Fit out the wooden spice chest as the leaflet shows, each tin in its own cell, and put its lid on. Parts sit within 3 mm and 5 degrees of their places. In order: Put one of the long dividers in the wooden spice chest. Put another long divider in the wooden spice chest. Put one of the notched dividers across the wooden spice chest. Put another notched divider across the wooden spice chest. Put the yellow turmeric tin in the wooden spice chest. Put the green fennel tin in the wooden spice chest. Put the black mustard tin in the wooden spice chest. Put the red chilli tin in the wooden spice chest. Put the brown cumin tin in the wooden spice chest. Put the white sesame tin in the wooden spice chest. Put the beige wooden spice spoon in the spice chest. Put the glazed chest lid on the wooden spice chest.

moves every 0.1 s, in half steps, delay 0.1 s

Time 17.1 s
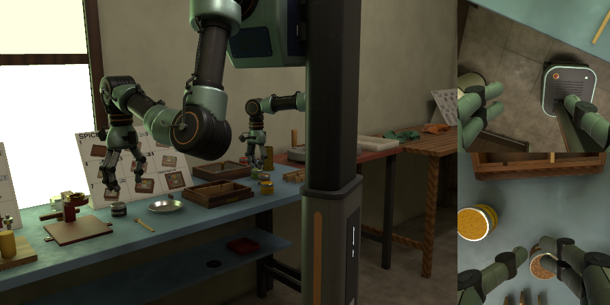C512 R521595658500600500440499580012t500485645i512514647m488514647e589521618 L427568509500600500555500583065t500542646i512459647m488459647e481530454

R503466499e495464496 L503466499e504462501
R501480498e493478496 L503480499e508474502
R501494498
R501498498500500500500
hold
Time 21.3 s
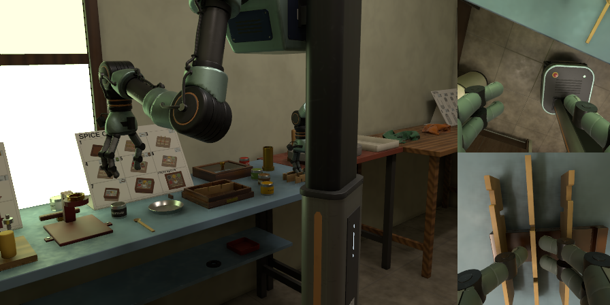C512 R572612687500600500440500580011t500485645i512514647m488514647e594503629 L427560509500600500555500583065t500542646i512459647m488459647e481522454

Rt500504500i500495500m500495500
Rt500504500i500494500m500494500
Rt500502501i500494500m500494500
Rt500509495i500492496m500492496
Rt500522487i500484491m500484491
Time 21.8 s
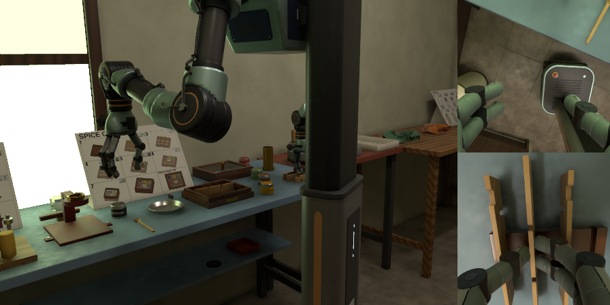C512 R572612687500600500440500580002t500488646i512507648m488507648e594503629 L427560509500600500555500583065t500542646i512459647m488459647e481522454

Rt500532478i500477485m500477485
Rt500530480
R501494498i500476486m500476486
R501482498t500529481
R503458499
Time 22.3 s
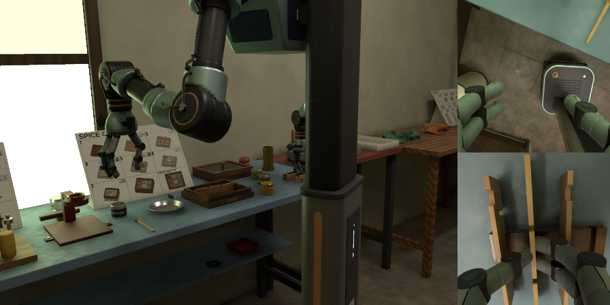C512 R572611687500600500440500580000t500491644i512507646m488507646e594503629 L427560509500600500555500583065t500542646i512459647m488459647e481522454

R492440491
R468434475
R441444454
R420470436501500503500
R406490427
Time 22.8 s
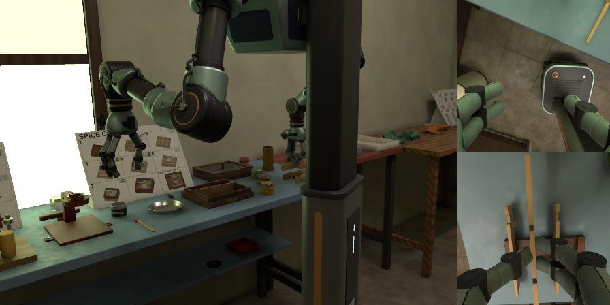C512 R563598680500600501440499580000t500491644i512507646m488507646e604492632 L427560509500600500555500583065t500542646i512459647m488459647e481522454

R403498424
R403498424502500501500
R406498427
R402498426501500503500
R403498424501500503500
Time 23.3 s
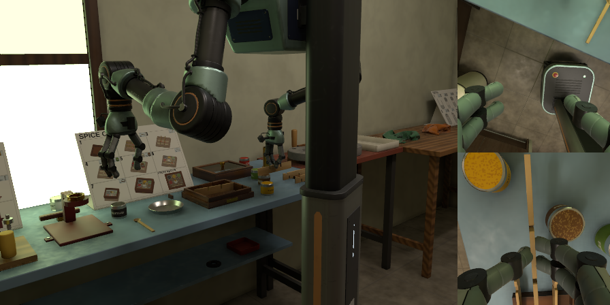C512 R537597660499600502440498580000t500491644i512507646m488507646e600505620 L427560509500600500555500583065t500542646i512459647m488459647e481522454

R403500424503500503500
R404500427
R405498425
R403498424502498501500
R405498425
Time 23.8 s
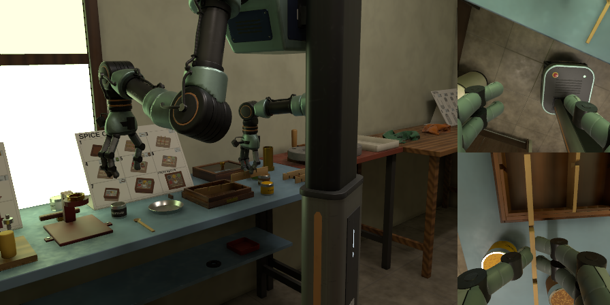C512 R513597642497600504440495580000t500491644i512507646m488507646e581523599 L427560509500600500555500583065t500542646i512459647m488459647e481522454

R406498427504500501500
R418502435
R438508450501500503500
R466512470
R487508489
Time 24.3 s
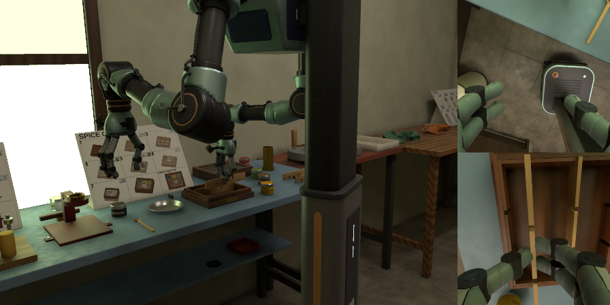C512 R489599624497600506440493579000t500491644i512507646m488507646e558528578 L426560508500600500555500583065t500542646i512459647m488459647e481522454

hold
hold
R504498499
R503502499
R502510501501500496500
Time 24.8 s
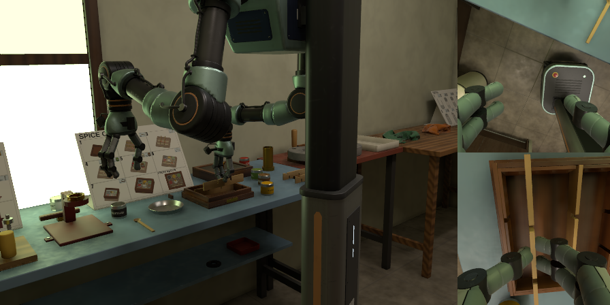C512 R488599623496600506440493579000t500491644i512507646m488507646e556528576 L427560508500600500555500583065t500542646i512459647m488459647e481522454

R503516503
R502514501501500496500
R502508501
R499504502
R499502502
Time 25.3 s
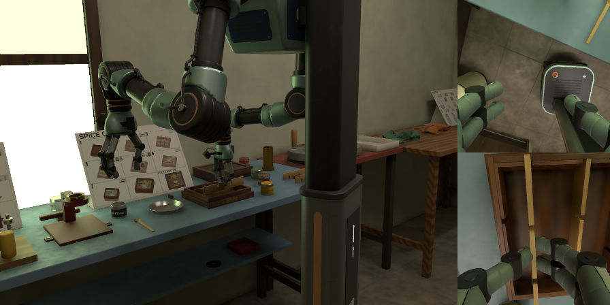C512 R488603623499600507439494579000t500491644i512507646m488507646e554528577 L427560508500600500555500583065t500542646i512459647m488459647e481522454

R503500499
R505500497
R506500496
R503500497
R501500498499500502500
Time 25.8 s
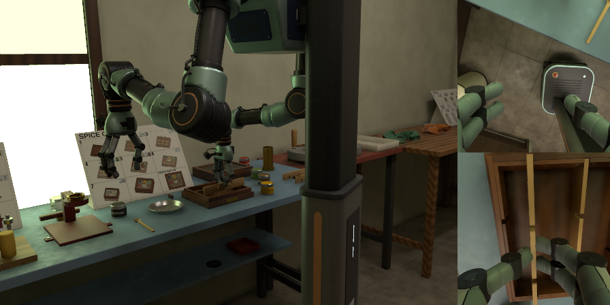C512 R488604623499600507440494579000t500492644i512507646m488507646e554528577 L427560508500600500555500583065t500542646i512459647m488459647e481522454

R500502500497500503500
R501502498497500503500
R501500496497498503500
R501500498
R499498502
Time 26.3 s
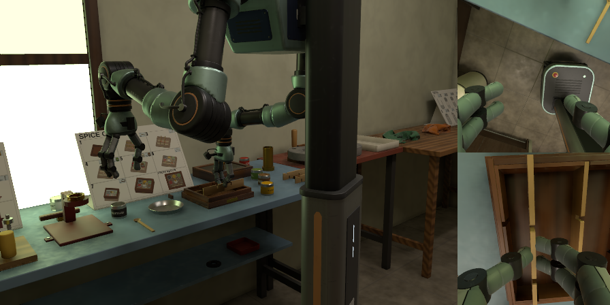C512 R488604623497600505439494579000t500492644i512507646m488507646e555528577 L427560508500600500555500583065t500542646i512459647m488459647e481522454

R499498504
R499500502
R502500501
R504502499
R504504499
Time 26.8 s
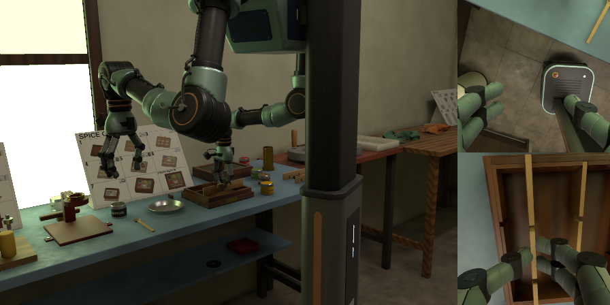C512 R487604623497600505439494579000t500492644i512507646m488507646e554528578 L427560508500600500555500583065t500542646i512459647m488459647e481522454

hold
R503500499
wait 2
Rt500528482i500475485m500475486
hold
R504500499
hold
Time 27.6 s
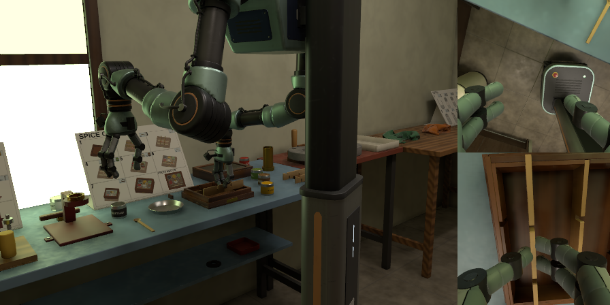C512 R488605623497600505439494579000t500492644i512507646m488507646e555528578 L427560508500600500555500583065t500542646i512459647m488459647e481522454

hold
hold
R503502499
R503506499
R502508501
R502510501
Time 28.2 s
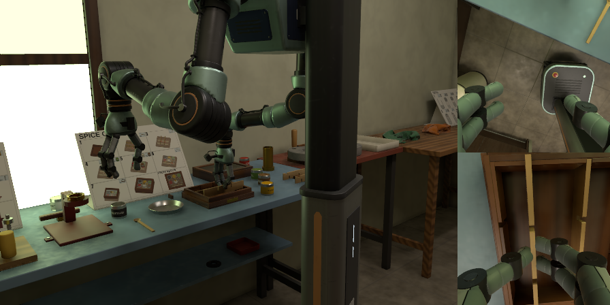C512 R488606623497600505439494579000t500492644i512507646m488507646e555528578 L427560508500600500555500583065t500542646i512459647m488459647e481522454

R502510501
R502510501
R502510501
R502510501
R503508499
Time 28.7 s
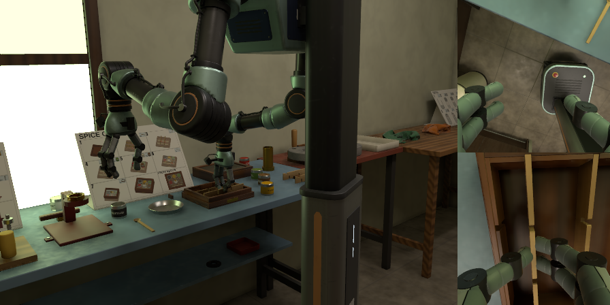C512 R488610623497600505439494579000t500491644i512507646m488507646e554529579 L427560508500600500555500583065t500542646i512459647m488459647e481522454

R502506501
R502506501
R502504501
R503502499
hold
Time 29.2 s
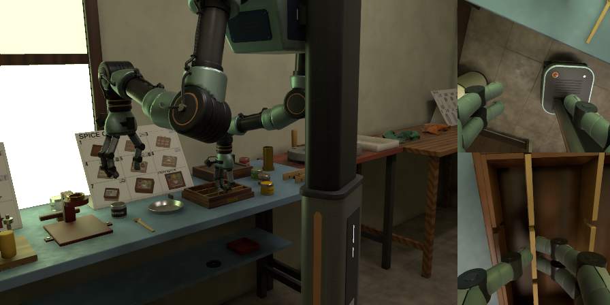C512 R488611623497600505439494579000t500491644i512507646m488507646e554529580 L427560508500600500555500583065t500542646i512459647m488459647e481522454

hold
Rt500523487i500479489m500480489
R502498501t500509496i500492497m500492497
R502496501t500499500i500501500m500501500
R502492501t500498500i500502500m500502500
R502470501t500497500i500503500m500503500
R510450503
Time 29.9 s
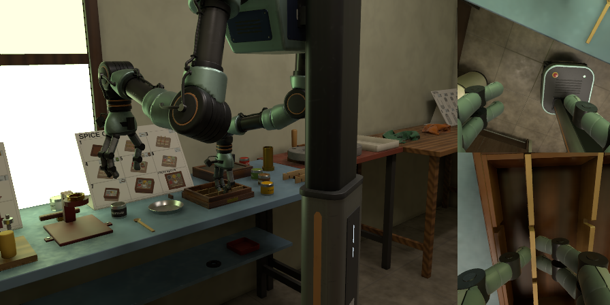C512 R488611623497600505439494579003t500489644i512509647m488509647e554529580 L427560508500600500555500583065t500542646i512459647m488459647e481522454

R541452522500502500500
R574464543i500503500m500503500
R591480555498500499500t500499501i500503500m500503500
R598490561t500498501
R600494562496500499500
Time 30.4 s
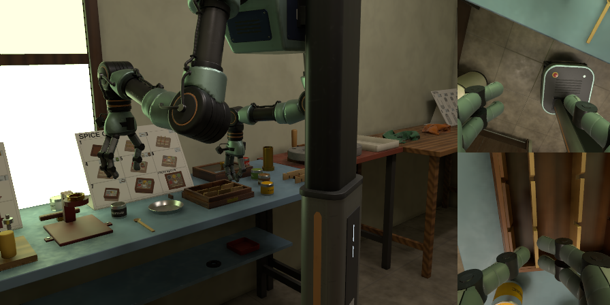C512 R501601631497600504440495580008t500487645i512512646m488512646e568528586 L427560508500600500555500583065t500542646i512459647m488459647e481522454

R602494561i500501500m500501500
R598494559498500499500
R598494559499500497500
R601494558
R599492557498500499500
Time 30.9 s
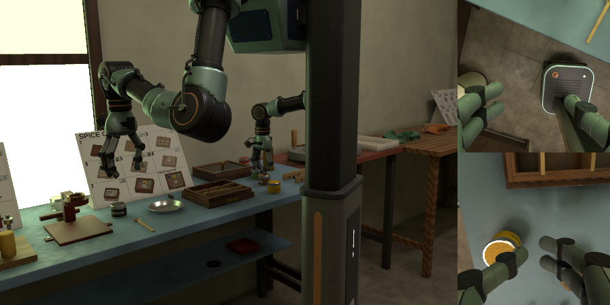C512 R528599648498600502440497580011t500486645i512514647m488514646e594515608 L427560509500600500555500583065t500542646i512459647m488459647e481522454

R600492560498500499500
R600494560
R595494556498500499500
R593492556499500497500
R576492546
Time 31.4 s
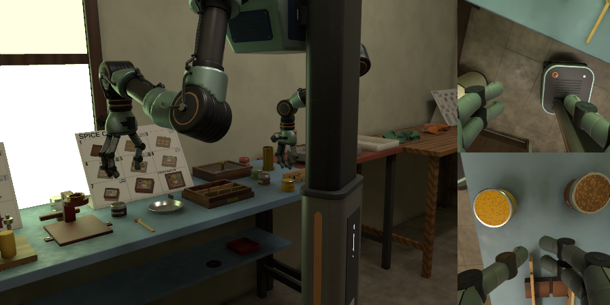C512 R555598664499600500440499580011t500485645i512514647m488514647e608494626 L427560509500600500555500583065t500542646i512459647m488459647e481522454

R553494530
R529496516
R510498503
hold
hold
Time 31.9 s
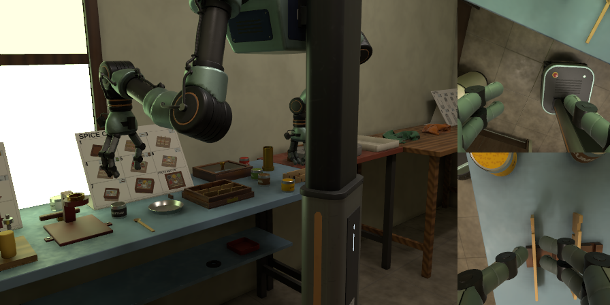C512 R567597672500600500440500580011t500485645i512514647m488514647e610485631 L427560509500600500555500583065t500542646i512459647m488459647e481522454

hold
hold
R499498496
hold
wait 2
R517518512
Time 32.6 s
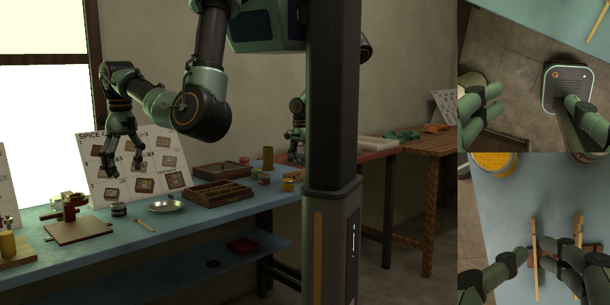C512 R567597672500600500440500580011t500485645i512514647m488514647e610485631 L427560509500600500555500583065t500542646i512459647m488459647e481522454

R536536526
R538544527
R531546521500500500500
R520546511
R508540502
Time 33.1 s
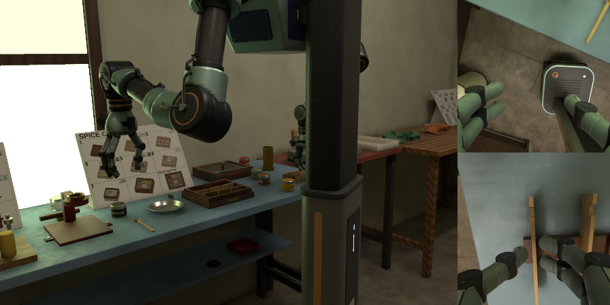C512 R574606677500600500440500580011t500485645i512514647m488514647e606495627 L427560509500600500555500583065t500542646i512459647m488459647e481522454

R501522498
hold
hold
hold
hold
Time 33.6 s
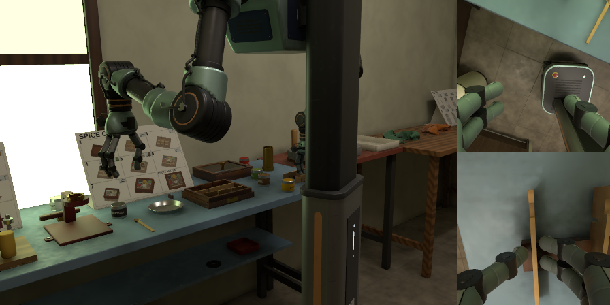C512 R575612677500600500440500580011t500485645i512514647m488514647e602500625 L427560509500600500555500583065t500542646i512459647m488459647e481522454

hold
R500498500
hold
hold
R503498499
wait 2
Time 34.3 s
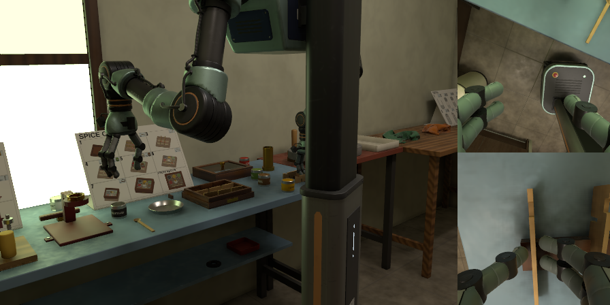C512 R575612678500600500440500580011t500485645i512514647m488514647e602500625 L427560509500600500555500583065t500542646i512459647m488459647e481522454

Rt500505500i500495500m500495500
hold
Rt500505500i500495500m500495500
Rt500505500i500495500m500495500
Rt500501500i500499500m500499500
Rt500512494i500491496m500491496
